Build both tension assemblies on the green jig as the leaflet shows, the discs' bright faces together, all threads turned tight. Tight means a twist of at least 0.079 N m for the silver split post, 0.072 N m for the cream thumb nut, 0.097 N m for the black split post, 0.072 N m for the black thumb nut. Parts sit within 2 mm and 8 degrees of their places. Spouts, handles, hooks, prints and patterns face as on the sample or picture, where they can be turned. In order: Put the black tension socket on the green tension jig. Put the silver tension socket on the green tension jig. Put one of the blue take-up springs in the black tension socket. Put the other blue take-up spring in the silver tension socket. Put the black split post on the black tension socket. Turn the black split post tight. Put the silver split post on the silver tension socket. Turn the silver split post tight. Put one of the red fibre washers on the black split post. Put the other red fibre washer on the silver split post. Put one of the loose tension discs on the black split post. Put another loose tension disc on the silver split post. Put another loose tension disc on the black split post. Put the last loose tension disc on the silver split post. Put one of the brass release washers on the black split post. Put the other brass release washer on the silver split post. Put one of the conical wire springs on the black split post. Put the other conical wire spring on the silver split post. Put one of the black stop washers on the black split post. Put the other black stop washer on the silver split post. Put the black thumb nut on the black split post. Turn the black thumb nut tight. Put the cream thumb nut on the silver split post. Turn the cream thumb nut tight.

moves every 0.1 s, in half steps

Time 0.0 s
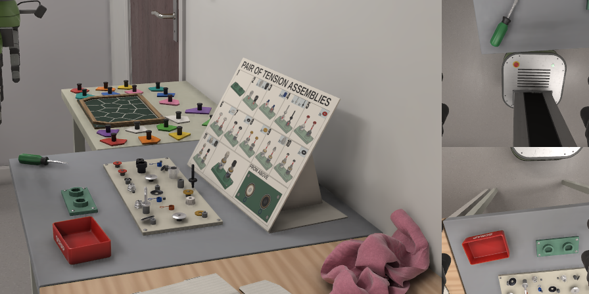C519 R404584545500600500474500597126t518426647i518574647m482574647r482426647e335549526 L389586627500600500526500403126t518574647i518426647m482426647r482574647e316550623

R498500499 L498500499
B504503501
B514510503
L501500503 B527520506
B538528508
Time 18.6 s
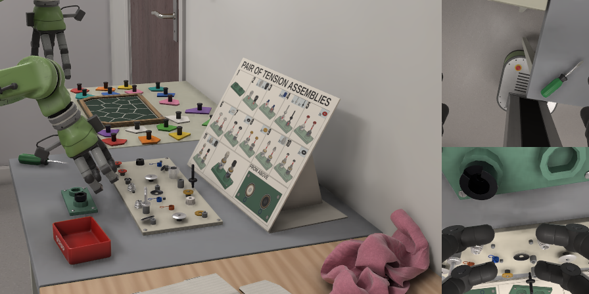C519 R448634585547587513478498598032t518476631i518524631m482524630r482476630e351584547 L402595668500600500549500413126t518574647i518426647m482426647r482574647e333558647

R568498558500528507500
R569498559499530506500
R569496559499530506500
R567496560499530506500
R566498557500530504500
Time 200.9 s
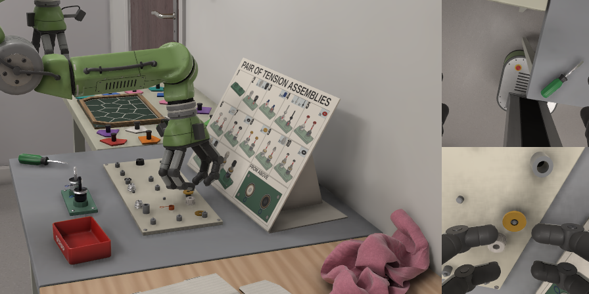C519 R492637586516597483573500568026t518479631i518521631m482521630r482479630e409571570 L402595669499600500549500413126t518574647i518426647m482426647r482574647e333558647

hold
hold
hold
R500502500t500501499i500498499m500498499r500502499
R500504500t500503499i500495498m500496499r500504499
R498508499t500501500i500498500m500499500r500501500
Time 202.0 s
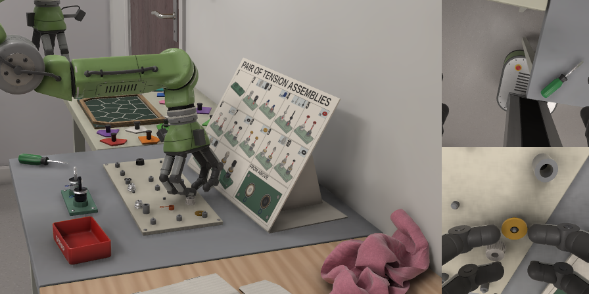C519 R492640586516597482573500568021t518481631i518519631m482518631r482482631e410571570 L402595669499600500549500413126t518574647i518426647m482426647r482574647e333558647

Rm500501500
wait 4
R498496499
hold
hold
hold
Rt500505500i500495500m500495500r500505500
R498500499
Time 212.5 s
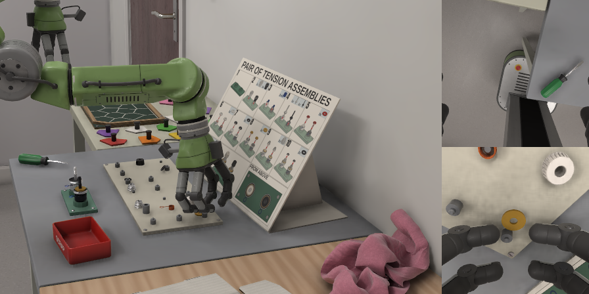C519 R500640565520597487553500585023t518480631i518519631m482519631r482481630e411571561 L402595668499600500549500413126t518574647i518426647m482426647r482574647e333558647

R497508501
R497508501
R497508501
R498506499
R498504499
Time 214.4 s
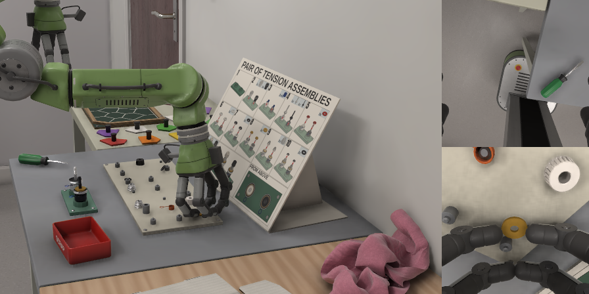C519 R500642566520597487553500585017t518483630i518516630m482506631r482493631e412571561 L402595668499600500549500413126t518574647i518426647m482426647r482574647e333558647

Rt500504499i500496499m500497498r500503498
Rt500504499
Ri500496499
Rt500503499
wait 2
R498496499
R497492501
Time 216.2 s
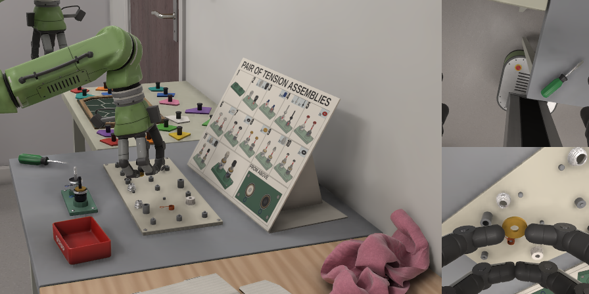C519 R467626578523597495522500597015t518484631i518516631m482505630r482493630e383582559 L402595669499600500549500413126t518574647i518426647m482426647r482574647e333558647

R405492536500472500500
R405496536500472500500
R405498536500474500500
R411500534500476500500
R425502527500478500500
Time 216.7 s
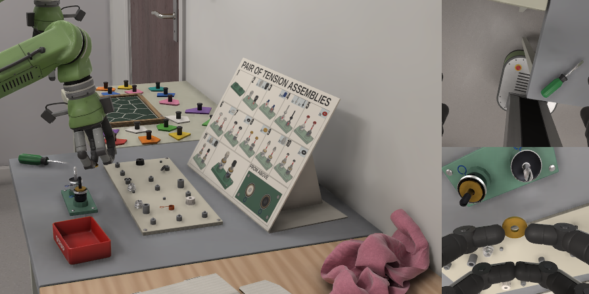C519 R444625588525597500499500600015t518484631i518516631m482505630r482493630e364584553 L402595669499600500549500413126t518574647i518426647m482426647r482574647e333558647

R441500520502482501500
R458500514502488501500
R475502510500492500500
R488502504
hold
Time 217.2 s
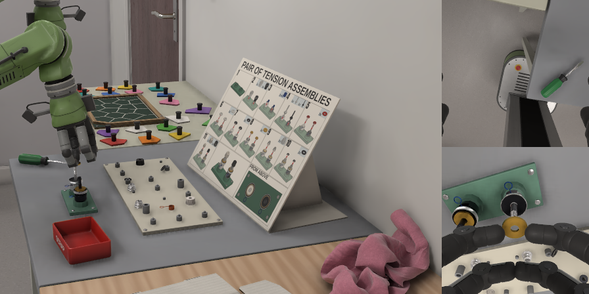C519 R436626591525597502491500600015t518484631i518516631m482505630r482493630e357583549 L402595669499600500549500413126t518574647i518426647m482426647r482574647e333558647

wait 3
R498500499
R497504498
hold
R498504499
R498504499
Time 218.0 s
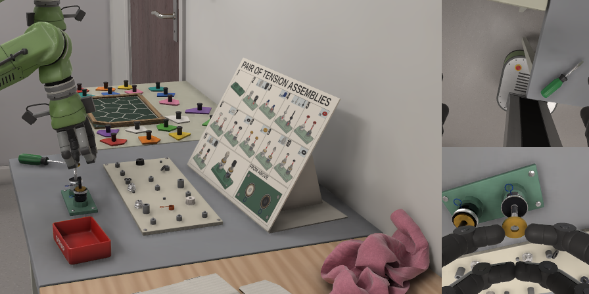C519 R436627591524597502491500600015t518484631i518516631m482505630r482493630e357584549 L402595669500600500549500413126t518574647i518426647m482426647r482574647e333558647

R498504499
R498504499
R497504501
R497506501
R498506499
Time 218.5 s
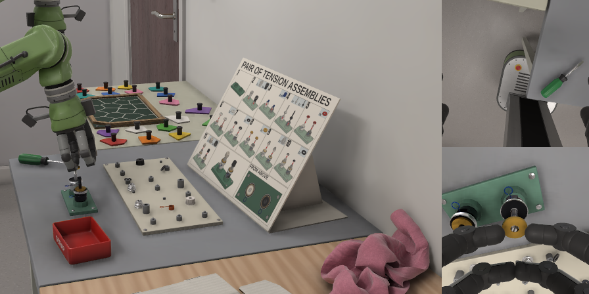C519 R435628591524597502491500600015t518484631i518516631m482505630r482493630e357584549 L402595669500600500549500413126t518574647i518426647m482426647r482574647e333558647

R498512499
R498516499
R500520500
R498520499
R498514499
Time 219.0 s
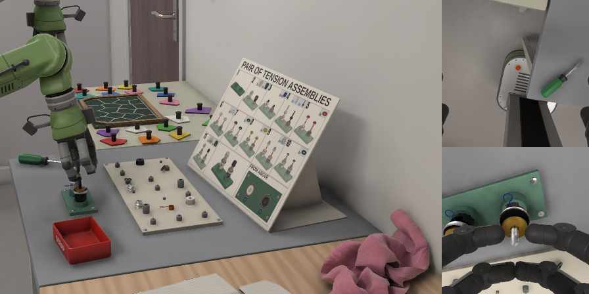C519 R436633591524597502491500600015t518484631i518516631m482505630r482493630e356584549 L402595669500600500549500413126t518574647i518426647m482426647r482574647e333558647

R498508499
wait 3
R498500499t500502499i500497499m500498499r500502499
Rt500499500i500499500m500499500r500501500
Ri500501500m500501500r500499500
Rt500498500i500502500m500502500r500498500
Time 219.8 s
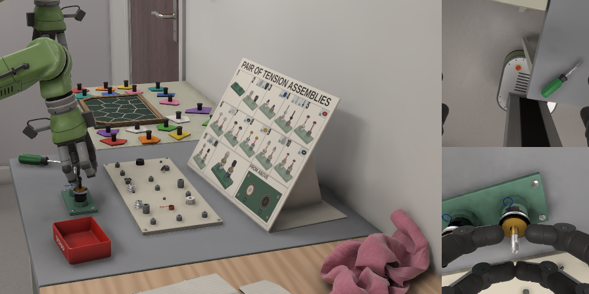C519 R436634591524597502491500600016t518484631i518516631m482506631r482492631e356584548 L402595669500600500549500413126t518574647i518426647m482426647r482574647e333558647

Rt500497500i500504500m500504500r500496500
Rt500496500i500504500m500504500r500496500
Ri500505500m500510500r500491500
Rt500500499i500503500
Rt500502500i500500499
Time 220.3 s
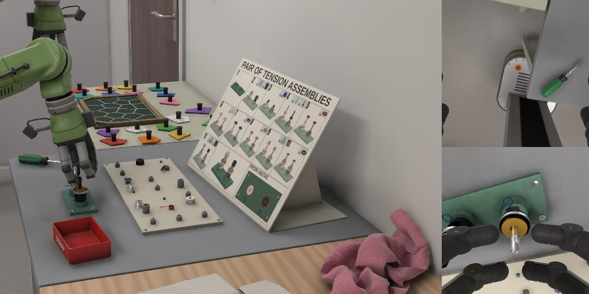C519 R436634591524597502491500600025t518480631i518521631m482515630r482484630e356584548 L402595669500600500549500413126t518574647i518426647m482426647r482574647e333558647

Ri500497500m500503500
R498496499
R500490500
R503478502500504500500
R511466502500510500500
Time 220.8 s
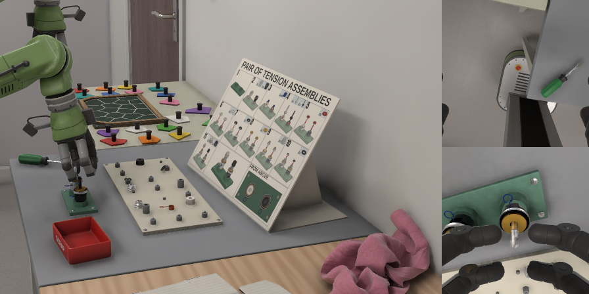C519 R436632591524597502492500600020t518482631i518518631m482518630r482482630e357584549 L402595669500600500549500413126t518574647i518426647m482426647r482574647e333558647

R517458503502512501500
R517456503501512503500
R512462503499510502500
R506474501
R500484500
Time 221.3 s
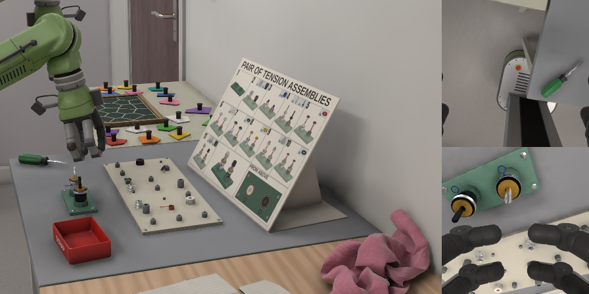C519 R440622591524597500501500600020t518482631i518518631m482518630r482482630e362583552 L402595669499600500549500413126t518574647i518426647m482426647r482574647e333558647

hold
hold
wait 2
Rt500498502i500502502m500502502r500498502
Rt500487511i500513511m500514511r500486511
Rt500469516i500534517m500534517r500466517
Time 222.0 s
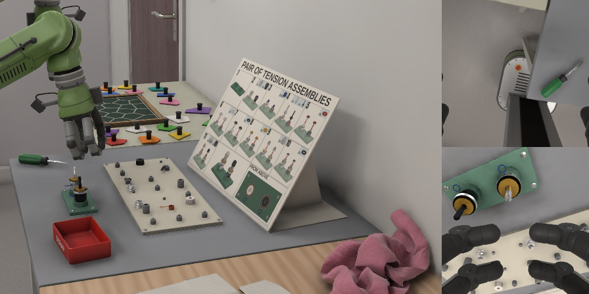C519 R439622591524597500501500600023t518481632i518519632m482519632r482481632e362583552 L402595669499600500549500413126t518574647i518426647m482426647r482574647e333558647

Rt500455513i500543514m500544514r500457514
Rt500459505i500538505m500538506r500462506
Ri500523499m500522500
Rt500489498i500513498m500513498r500487498
hold
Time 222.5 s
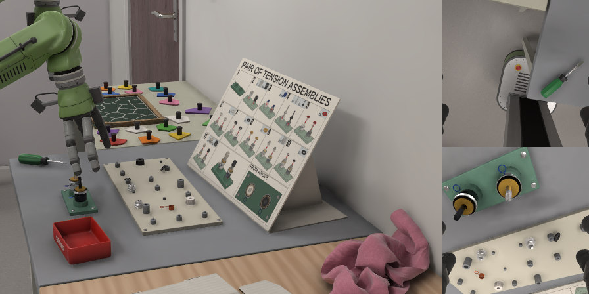C519 R439622591524597500501500600125t518428647i518569648m482569648r482431648e362583552 L402595669500600500549500413126t518574647i518426647m482426647r482574647e333558647

hold
hold
Rt500510500i500494500m500495500r500505500
R500498500t500514500i500489500m500489500r500511500
R503496499500502500500t500512500i500489500m500489500r500511500
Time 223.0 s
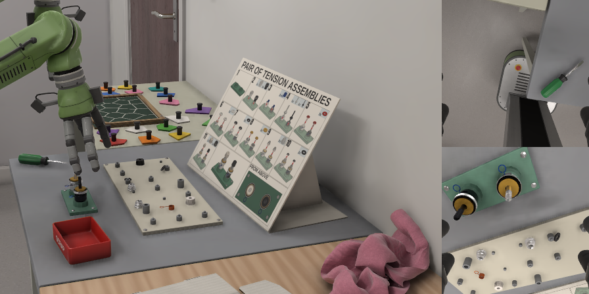C519 R440622591524597500501500600116t518435647i518567647m482568647r482432647e362583553 L402595669500600500549500413126t518574647i518426647m482426647r482574647e333558647

R503496499500504500500t500508500i500490499m500490499r500510499
R504498500500504500500t500505500i500489499m500490499r500510499
R506500501500506500500t500504500i500489500m500489500r500511500
R507500500500506500500t500505500i500488500m500488500r500512500
R509500501500508500500t500506500i500487500m500488500r500513500
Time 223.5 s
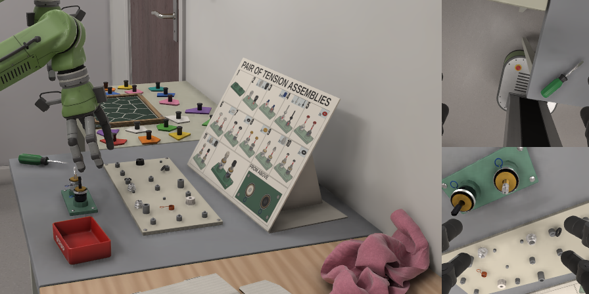C519 R441621592523597499505500600089t518445647i518551647m482551647r482449647e364583554 L402595669500600500549500413126t518574647i518426647m482426647r482574647e333558647

R511498502500508500500t500507500i500488500m500488500r500512500
R512498503500510500500t500508500i500488500m500488500r500512500
R512500503500512500500t500508500i500488500m500488500r500512500
R515500502500512500500t500509500i500488500m500488500r500512500
R517502503500514500500t500509500i500488500m500488500r500512500
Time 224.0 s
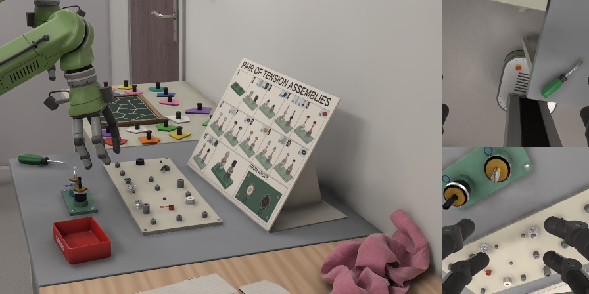C519 R445621592523597496515500599059t518457647i518532647m482533647r482467647e368583556 L402595669500600500549500413126t518574647i518426647m482426647r482574647e333558647

R518504504500514500500t500511500i500488500m500488500r500512500
R521506504500516500500t500512500i500490500m500489500r500511500
R521506504501516498500t500512500i500495500m500495500r500505500
R521508504501518498500t500512500i500496500m500496500r500504500
R521508504500518500500t500502499i500497499m500496499r500503499
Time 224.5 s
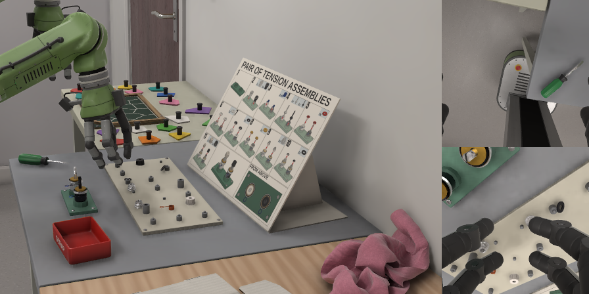C519 R450623593522597494527500596031t518473647i518520647m482521647r482480647e373583559 L402595669499600500549500413126t518574647i518426647m482426647r482574647e333558647

R521510504500516500500t500503499i500492498m500491498r500509498
R521514504500516500500t500505500i500499500m500499500r500501500
R520514503501514498500t500504499i500498499m500498499r500502499
R518514502499512497500t500500501i500503501m500504501r500496501
R515516502498512499500t500500501i500501500m500501500r500499500
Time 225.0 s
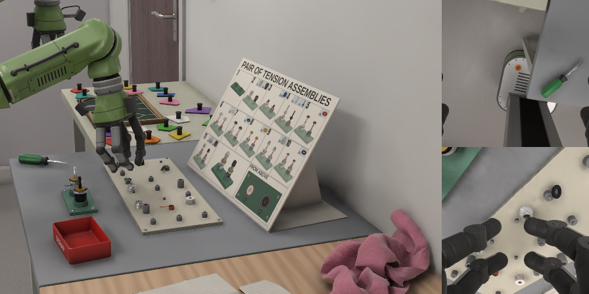C519 R456627594521597490541500591019t518480646i518516646m482516646r482484646e378582562 L402595669500600500549500413126t518574647i518426647m482426647r482574647e333558647

R514514504500512500500t500502501i500503501m500502501r500497501
R511514502501510498500
R511512502501508498500
R509510501501508498500m500501500
R509510501500508500500
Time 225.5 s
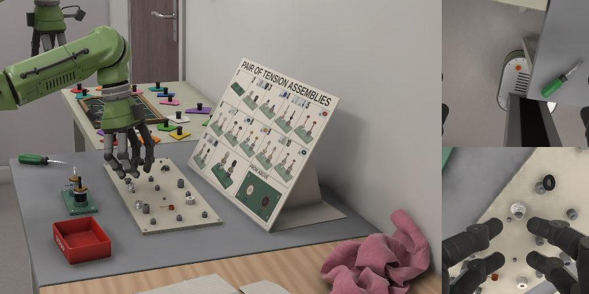C519 R460631595521597488550500587021t518482647i518519646m482518647r482482646e382582564 L402595669500600500549500413126t518574647i518426647m482426647r482574647e333558647

R504510500500506500500
R504506500
R503504499501502498500
R502504501
R500502500500502500500
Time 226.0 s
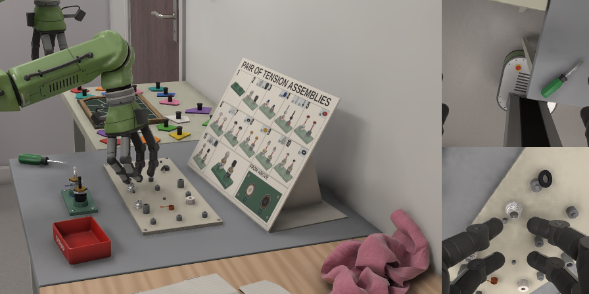C519 R462633595521597488553500585021t518482647i518519646m482519646r482481646e383582565 L402595669500600500549500413126t518574647i518426647m482426647r482574647e333558647

R498500499
hold
hold
R498502499
R498504499
R498508499
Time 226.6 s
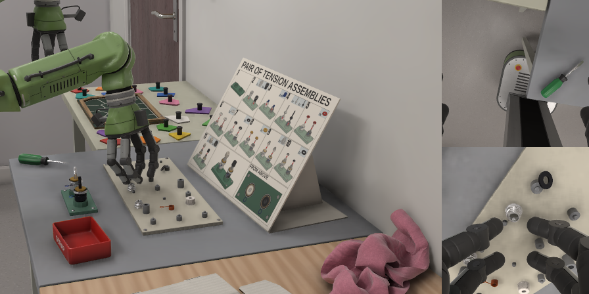C519 R462634595520597487553500585021t518482647i518519646m482519646r482481646e383582565 L402595669500600500549500413126t518574647i518426647m482426647r482574647e333558647

R498512499
R498516499
R498514499
R498510499
R498506499
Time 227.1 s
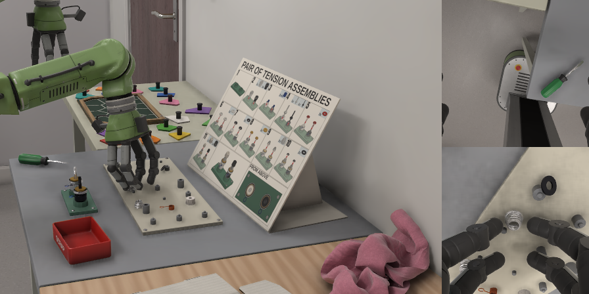C519 R462637595520597487553500585021t518482647i518519646m482519646r482481646e383582564 L402595669500600500549500413126t518574647i518426647m482426647r482574647e333558647

hold
hold
hold
Rt500506500i500495500m500495500r500505500
R501498498
Rt500506500i500495500r500505500
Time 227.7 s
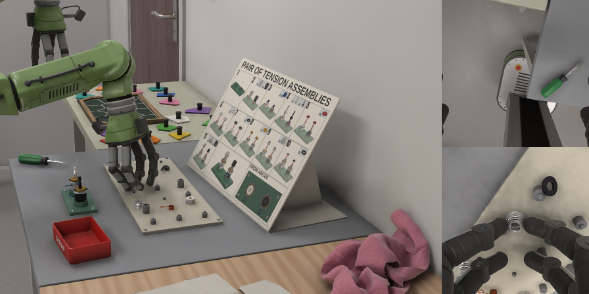C519 R462638595520597487553500585012t518487647i518515647m482515647r482485647e383583564 L402595669500600500549500413126t518574647i518426647m482426647r482574647e333558647

Rt500506500i500495500m500495500r500505500
R498500499t500506500i500495500m500495500r500505500
Rt500500499i500500499m500495500r500505500
Ri500500499m500495500r500505500
Rm500495500r500505500
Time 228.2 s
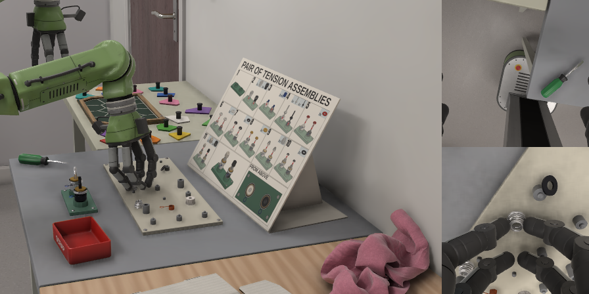C519 R462638595520597487553500585011t518488647i518515647m482508647r482492647e383582564 L402595669500600500549500413126t518574647i518426647m482426647r482574647e333558647

Rm500495500r500505500
Rt500503499i500496499m500498498r500503498
Rm500498498r500502498
Rr500502498
R498496499t500503499
R498494499
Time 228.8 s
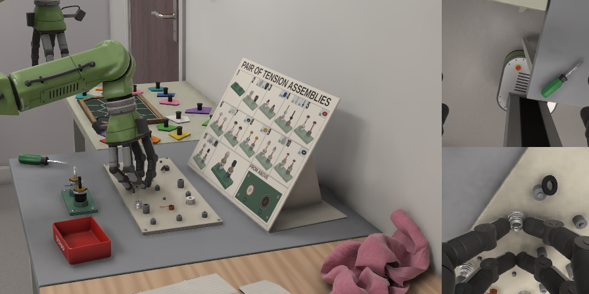C519 R462637595520597487553500585009t518489646i518514647m482507646r482493646e383582564 L402595669500600500549500413126t518574647i518426647m482426647r482574647e333558647

R498488499
R498480499
R493470496
R484464488498498499500
R472458476498494499500
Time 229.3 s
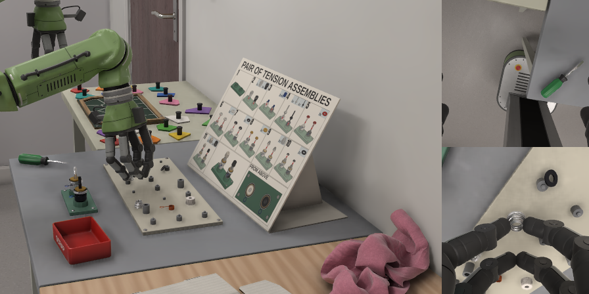C519 R460631594521597487552500585009t518489646i518514647m482507646r482493646e382582564 L402595669499600500549500413126t518574647i518426647m482426647r482574647e333558647

R457456462500492500500
R444460449500492500500
R433466438500490500500
R431474437499490502500
R437482445499490502500
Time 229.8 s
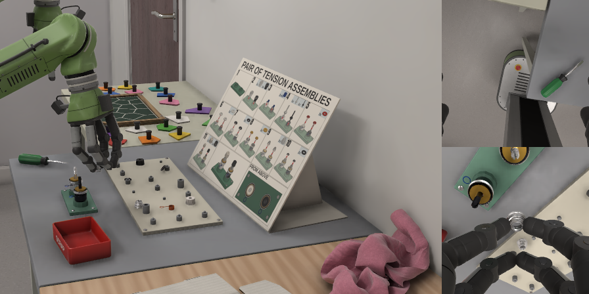C519 R445622580522597490545499589009t518489646i518514647m482507646r482493646e367583555 L402595668500600500549500413126t518574647i518426647m482426647r482574647e333558647

R452490459499492502500
R470498472
R485500486
R494500494
hold
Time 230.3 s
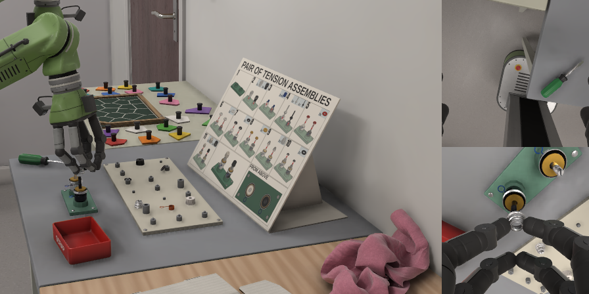C519 R439621575522597490542500591009t518489646i518514647m482507646r482493646e359583551 L402595669500600500549500413126t518574647i518426647m482426647r482574647e333558647

hold
hold
R496502500
R497504498
R497506498
R497504498
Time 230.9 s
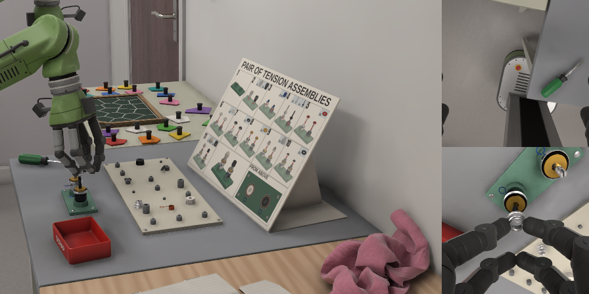C519 R439622575522597490542500591009t518489646i518514647m482507646r482493646e358583551 L402595669500600500549500413126t518574647i518426647m482426647r482574647e333558647

R497504498
R498504499
R498504499
R498504499
R498506499
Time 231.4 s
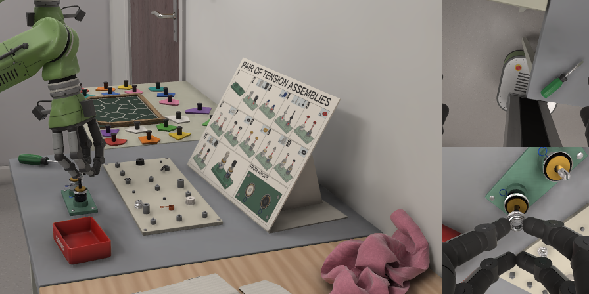C519 R439623575522597490542500591009t518489646i518514647m482507646r482493646e358583551 L402595669500600500549500413126t518574647i518426647m482426647r482574647e333558647

R500506500
R499510502
R497516501
R498518499
R498518499
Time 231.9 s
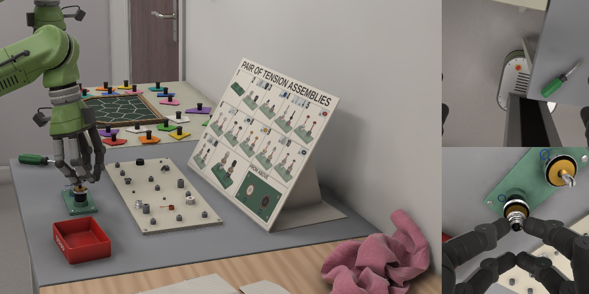C519 R439627575522597490542500591009t518489646i518514647m482507646r482493646e357584550 L402595669500600500549500413126t518574647i518426647m482426647r482574647e333558647

R498512499
R498508499
hold
hold
hold
Rt500501500i500498499m500499500r500501500
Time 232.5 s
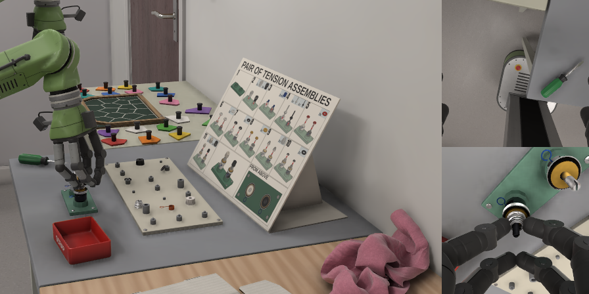C519 R439629575522597490542500591009t518489646i518514647m482507646r482493646e357584550 L402595669500600500549500413126t518574647i518426647m482426647r482574647e333558647

Rt500501500i500499500m500499500r500501500
Rt500499500i500501500m500501500r500499500
Rt500498500i500502500m500502500r500498500
Rt500497500i500503500m500503500r500497500
Rt500497500i500503500m500503500r500497500
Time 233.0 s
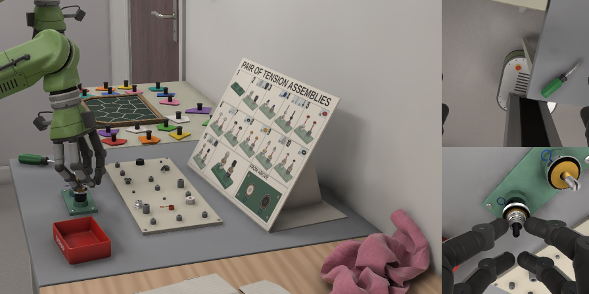C519 R439629575522597490542500591013t518487647i518516647m482509646r482492646e357584550 L402595669500600500549500413126t518574647i518426647m482426647r482574647e333558647

Rt500495500i500505500m500509500r500491500
Ri500503500r500491500
Ri500501500
Ri500499500
R498496499
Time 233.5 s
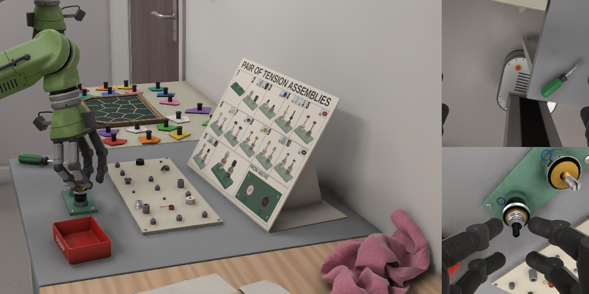C519 R439629575522597490542500591021t518482647i518519647m482518646r482482646e357584550 L402595669500600500549500413126t518574647i518426647m482426647r482574647e333558647

R498490499500498500500m500501500
R502488501500494500500
R506490501499486502500
R513494501500474504500
R520496503499462506500
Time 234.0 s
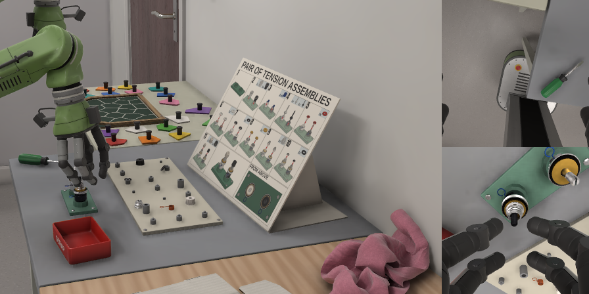C519 R441627575521597492533501595021t518482647i518519647m482518646r482482646e358584551 L402595669500600500549500413126t518574647i518426647m482426647r482574647e333558647

R527498502500450507500
R531500503500440507500
R535498505500434507500
R536498506501430506500
R537498504502430504500
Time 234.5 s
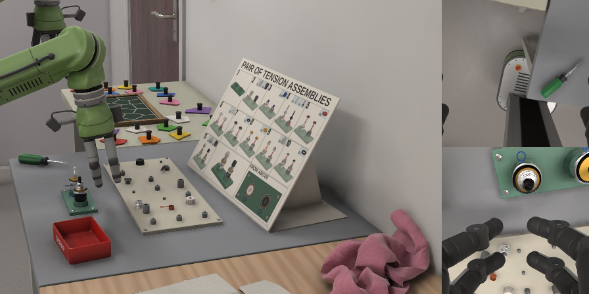C519 R449627577516599502479501598021t518482647i518519647m482518646r482482646e367583554 L402595669500600500549500413126t518574647i518426647m482426647r482574647e333558647

R537498504504430500500
R535498505503430499500
R535498505504430498500
R536500503505432496500
R535506505506432494500
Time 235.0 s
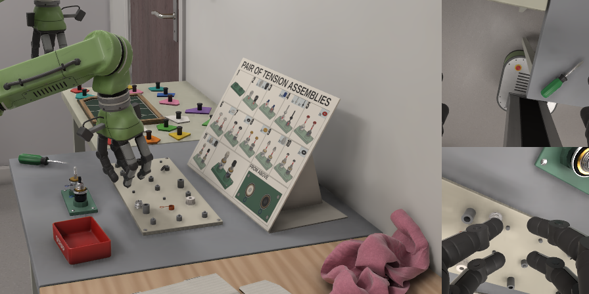C519 R460627578510598516422498562021t518482647i518519647m482518646r482482646e378581555 L402595669500600500549500413126t518574647i518426647m482426647r482574647e333558647

R530516504506440494500
R526526504506450494500
R518526502504464493500
R512520500503476495500
R506510499502486497500
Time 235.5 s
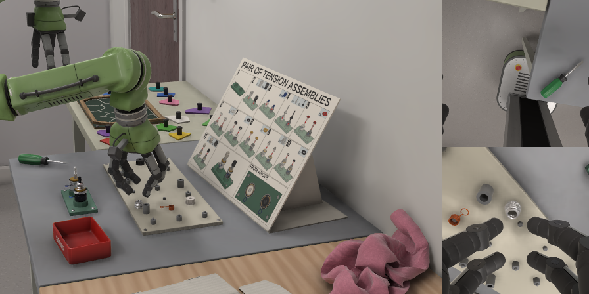C519 R465633579507597523405500531021t518482647i518519647m482518646r482482646e385580555 L402595668499600500549500413126t518574647i518426647m482426647r482574647e333558647

R500504500
hold
hold
hold
R498500499
R498504499
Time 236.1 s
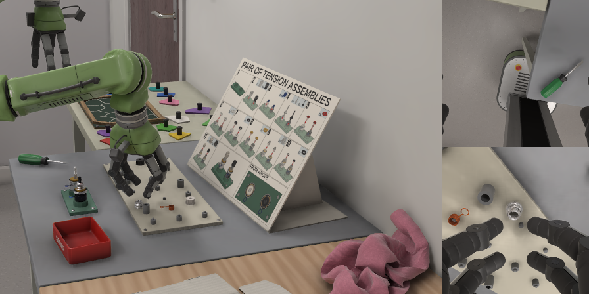C519 R466633579507597523404500529021t518482647i518519647m482518646r482482646e385580555 L402595668499600500549500413126t518574647i518426647m482426647r482574647e333558647

R498510499
R497512501
R499514502
R500514500
R498510499
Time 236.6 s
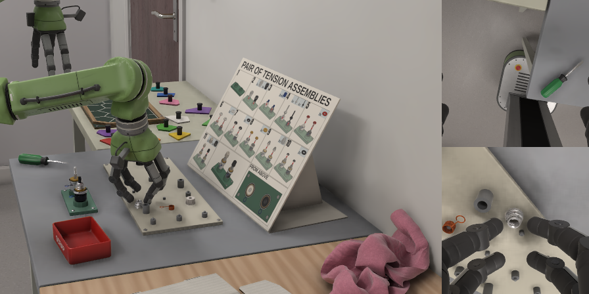C519 R466637579507597523404500529021t518482647i518519647m482518646r482482646e385581555 L402595668500600500549500413126t518574647i518426647m482426647r482574647e333558647

R498506499
hold
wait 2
Rt500505500i500495500m500496500r500504500
hold
Rt500505500i500495500m500496500r500504500
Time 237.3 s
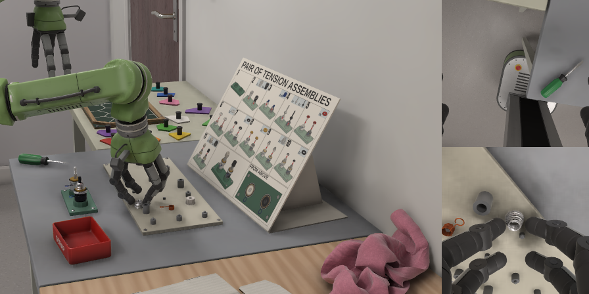C519 R466638579507597523404500529014t518485647i518516647m482516646r482484646e385581555 L402595668499600500549500413126t518574647i518426647m482426647r482574647e333558647

Rt500505500i500495500m500496500r500504500
Rt500505500i500495500m500496500r500504500
Rt500500499i500499500m500496500r500504500
Rt500499499m500496500r500505500
Rm500496500r500505500
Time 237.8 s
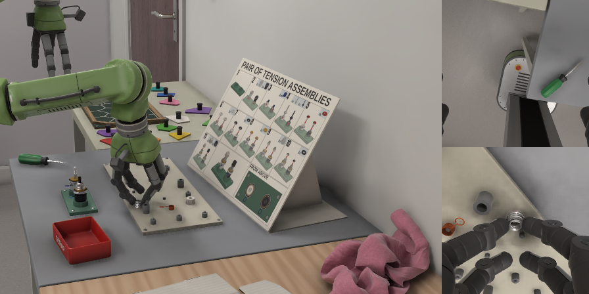C519 R466638579507597523404500529010t518487647i518514647m482511646r482490646e385581555 L402595668500600500549500413126t518574647i518426647m482426647r482574647e333558647

Rm500496500r500505500
Rm500495500r500505500
Ri500497499m500499500r500501500
Rt500502499i500495498m500498498r500502498
Rm500498498
Rt500503500m500497499r500503499
